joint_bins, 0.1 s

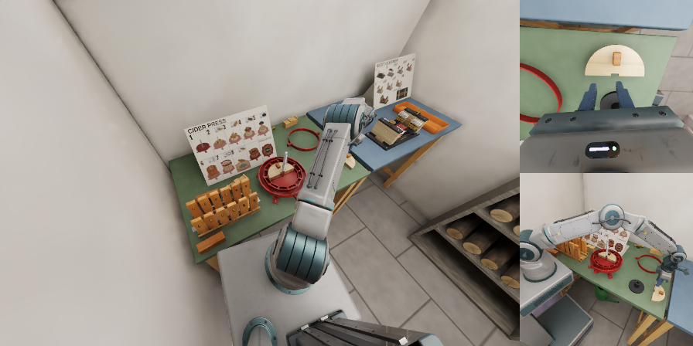R joints 41 64 -22 58 22 62 11, 486 -522 88, -1 0 -100, -96 -29 1, 35. Torso joints 561. Base. Camera -6 126 764, 57 -19 -80, -32 -95 0

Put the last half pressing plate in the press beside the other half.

134 136 128 112 128 137 132 82 128 128 128 128
